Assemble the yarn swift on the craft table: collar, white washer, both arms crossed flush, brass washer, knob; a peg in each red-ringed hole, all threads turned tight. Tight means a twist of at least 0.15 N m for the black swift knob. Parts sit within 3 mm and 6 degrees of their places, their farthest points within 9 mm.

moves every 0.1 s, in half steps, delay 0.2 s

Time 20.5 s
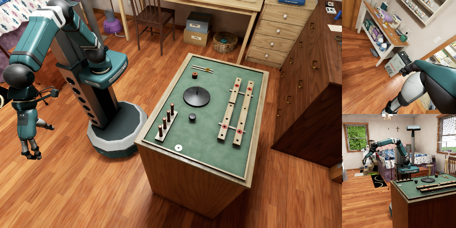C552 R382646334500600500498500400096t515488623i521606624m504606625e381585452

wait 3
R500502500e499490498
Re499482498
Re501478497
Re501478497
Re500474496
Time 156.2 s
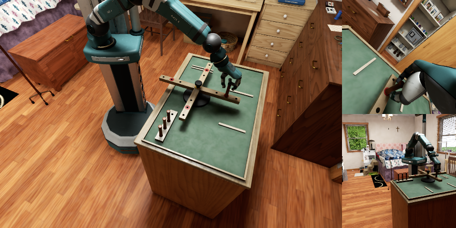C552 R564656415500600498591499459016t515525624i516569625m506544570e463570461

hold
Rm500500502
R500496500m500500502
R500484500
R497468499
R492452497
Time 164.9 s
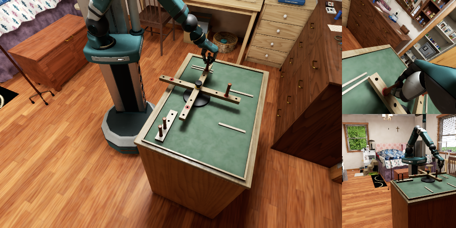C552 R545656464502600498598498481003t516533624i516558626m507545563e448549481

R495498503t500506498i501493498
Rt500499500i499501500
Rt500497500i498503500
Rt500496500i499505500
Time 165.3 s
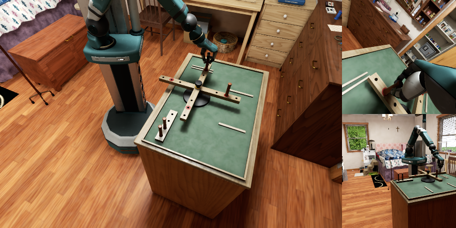C552 R545655464501600498598498481005t516532624i517559626m507545563e447548481

Rt500492500i499510499m500498503
Rt500494500i499508499m500499504
Rt500498500i500504499m500499507
Rm500500506
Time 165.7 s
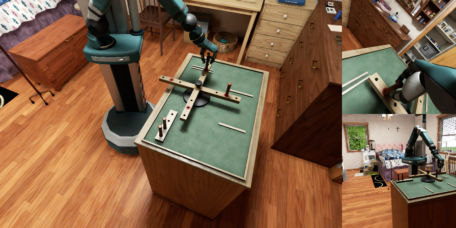C552 R545655464501600498598499481014t515526624i515567625m507544565e447548481

Ri500499500m500500506
Rm500500502
R500498500m500500502
hold
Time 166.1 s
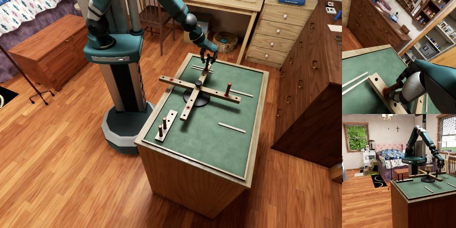C552 R545655464501600498598499481015t516525624i516569625m507543572e447548481

Rm500500502
R499496498
R499482498
R497468499
R493460490500502500500
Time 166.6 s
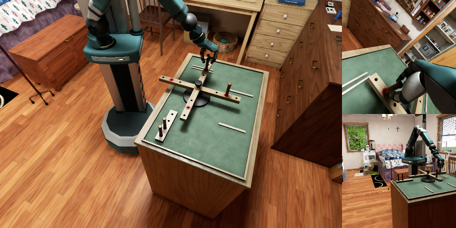C552 R545655464501600498598499481015t516525624i515568625m507543574e447548481

R484460477500506500500
R471472452500510500500
R455488431500516500500
R446500413500520500500
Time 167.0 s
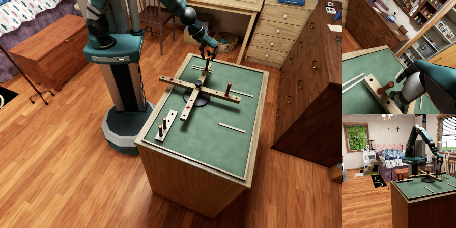C552 R541646459501600498597498477015t516525624i515568625m507543574e441545481

R442504406500522500500
R439508403499522503500
R438510402499522503500
R440510401498522501500
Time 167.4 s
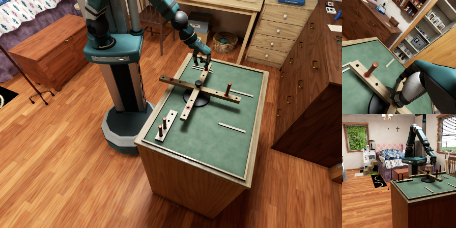C552 R530647441501600498593499463015t516525624i515568625m507543574e436542476

R440512401500522500500
R437514400500524500500
R437516400501524502500
R438516402499522503500
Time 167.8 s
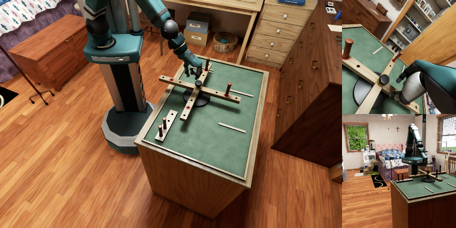C552 R519649424500600498587499450015t516525624i515568625m507543574e433542472

R438516402498522501500
R438518402498522501500
R438520402500522500500
R437522400500522500500
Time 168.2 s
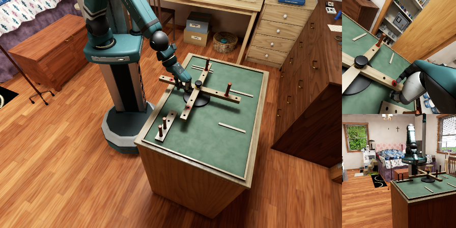C552 R507652405500600498577499437015t516525624i515568625m507543574e431543466

R438522402500522500500
R441526411500520500500
R448530421498516501500
R463538445498510501500
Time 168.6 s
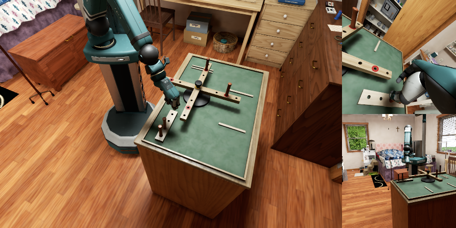C552 R495657385499600499566500425015t516525624i515568625m507543574e430546457

R478544471500506500500
R490546489
R495538496
R499524498
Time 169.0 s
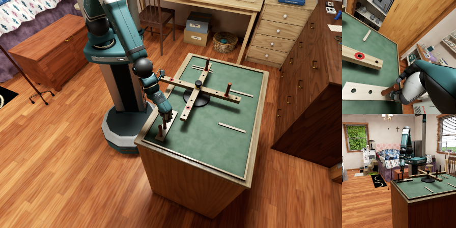C552 R488666376499600499561500420015t516525624i515568625m507543574e431552448

hold
hold
hold
R498502501
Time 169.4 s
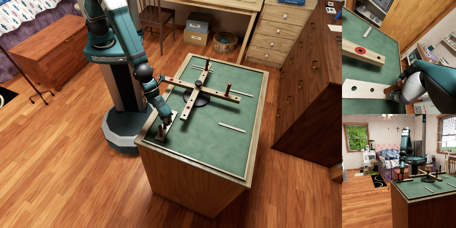C552 R488670376499600499561500421015t516525624i515568625m507543574e432554446

R500504500t500504500i500497500
hold
Ri500496500
Rt500503500i500496500
R498500501t500503500i500496500
